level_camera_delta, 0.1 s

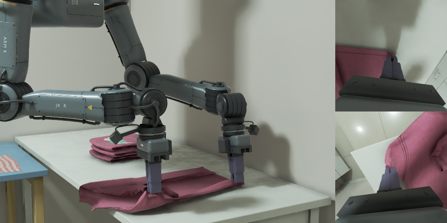R -34 373 1239, 5 100 -5, -38 6 92, 3. L 197 409 1446, 8 98 -15, 48 -17 -86, 4. Base. Camera 437, 0 15 99, 100 0 0

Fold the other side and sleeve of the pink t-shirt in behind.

R490481517496497496501 L496494506492500495501 B500500500
